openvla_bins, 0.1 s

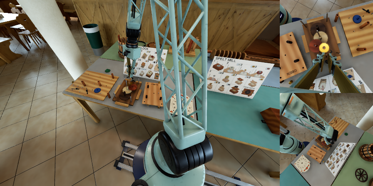R -85 -171 851, -11 74 67, -76 -50 43, 14. Base. Head -30 50. Camera 671, 0 -64 -77

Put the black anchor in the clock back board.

128 131 131 128 128 128 12 128 128 128 128 128
